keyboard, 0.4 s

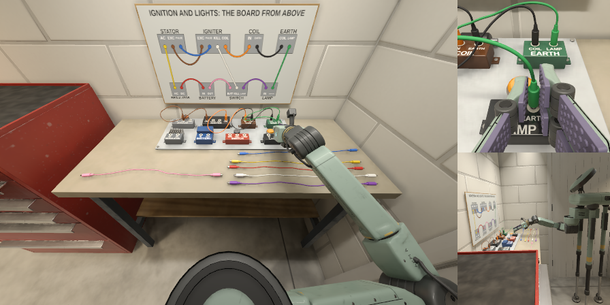R 209 366 540, 1 43 90, 100 0 -1, 11. Base. Head 0 43. Camera 442, 0 68 73, 100 0 0

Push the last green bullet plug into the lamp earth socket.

> f13 x9
